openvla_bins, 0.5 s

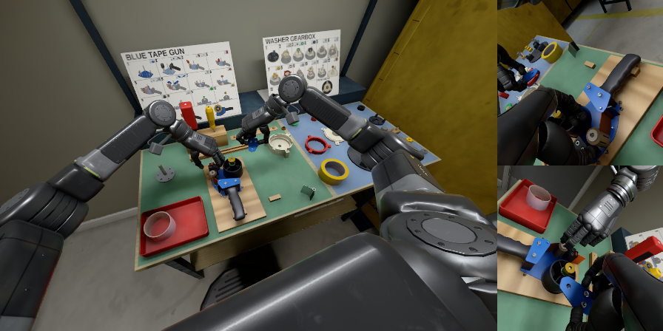R 16 -74 600, -1 62 78, -100 4 -5, 18, tips 17 24 106, 17 69 108, 6 45 64, -10 42 58, -22 41 52. L -140 3 598, -1 63 78, -100 -4 2, 38, tips 15 -20 124, 24 -73 126, 6 -73 125, -10 -40 66, -21 -39 60. Base. Head -22 51. Camera 578, 0 -63 -78

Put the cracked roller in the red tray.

127 128 128 128 128 128 38 128 128 128 128 128 128 128 128 128 128 128 128 128 128 128 132 132 135 128 131 130 101 128 128 128 128 128 128 128 128 128 128 128 128 128 128 128 128 128 128 128 128
